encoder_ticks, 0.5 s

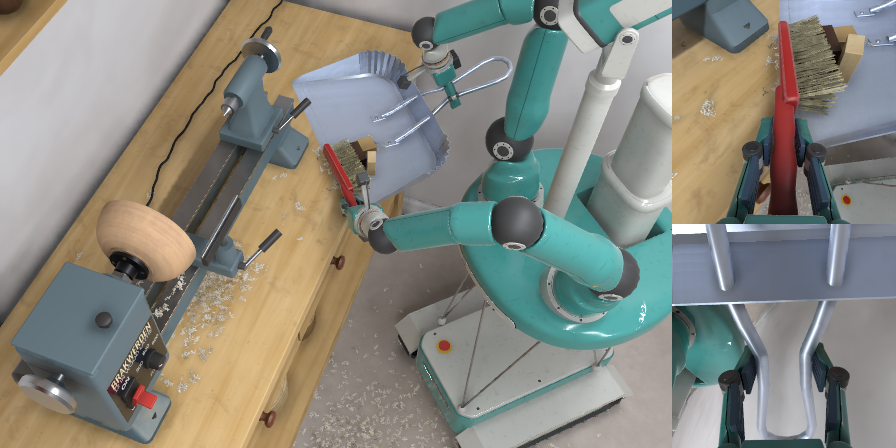R joints 49 -23 135 -29 71 -31, 99 -407 70, -35 2 -94, -6 -100 1, 53. L joints -31 48 96 63 35 -122, 449 -225 31, -5 -81 -58, -99 13 -10, 21. Torso joints 441. Camera 891 711 1440, -23 -52 -82, -91 41 -1
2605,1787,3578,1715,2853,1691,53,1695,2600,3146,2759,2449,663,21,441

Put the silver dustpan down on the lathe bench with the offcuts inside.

2607,1786,3579,1716,2852,1689,44,1698,2599,3104,2710,2462,716,0,441
